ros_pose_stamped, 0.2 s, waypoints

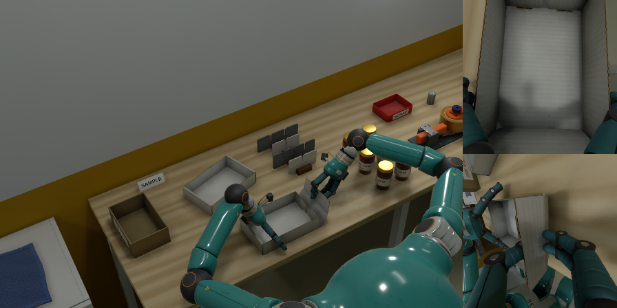R 524 -191 66, 5 67 -74, -5 -74 -67, 5, tips 0 -11 143, 12 12 145, -12 12 144. L 535 -6 17, -4 -46 -89, -100 7 1, 126, tips 0 102 125, 12 -103 128, -12 -102 129. Camera -514 709 1444, 66 -37 -65, -54 -84 -6
right_pose: {position: {x: 0.5236, y: -0.1908, z: 0.0665}, orientation: {x: -0.932, y: 0.030, z: -0.013, w: 0.361}}
right_gripper: {position: 0.0053}
right_thumb: {thumb_x: 0.0000, thumb_y: -0.0107, thumb_z: 0.1426}
right_index: {index_x: 0.0115, index_y: 0.0117, index_z: 0.1445}
right_middle: {middle_x: -0.0115, middle_y: 0.0118, middle_z: 0.1444}
left_pose: {position: {x: 0.5353, y: -0.0061, z: 0.0168}, orientation: {x: 0.665, y: -0.709, z: 0.159, w: 0.175}}
left_gripper: {position: 0.1261}
left_thumb: {thumb_x: 0.0000, thumb_y: 0.1022, thumb_z: 0.1253}
left_index: {index_x: 0.0115, index_y: -0.1026, index_z: 0.1284}
left_middle: {middle_x: -0.0115, middle_y: -0.1020, middle_z: 0.1287}

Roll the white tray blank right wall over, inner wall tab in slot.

right_pose: {position: {x: 0.5254, y: -0.1830, z: 0.0707}, orientation: {x: -0.915, y: 0.030, z: -0.015, w: 0.402}}
right_gripper: {position: 0.0079}
right_thumb: {thumb_x: 0.0000, thumb_y: -0.0133, thumb_z: 0.1442}
right_index: {index_x: 0.0115, index_y: 0.0122, index_z: 0.1456}
right_middle: {middle_x: -0.0115, middle_y: 0.0128, middle_z: 0.1455}
left_pose: {position: {x: 0.5357, y: -0.0059, z: -0.0013}, orientation: {x: 0.665, y: -0.706, z: 0.163, w: 0.178}}
left_thumb: {thumb_x: 0.0000, thumb_y: 0.0936, thumb_z: 0.1323}
left_index: {index_x: 0.0115, index_y: -0.1020, index_z: 0.1282}
left_middle: {middle_x: -0.0115, middle_y: -0.0975, middle_z: 0.1324}
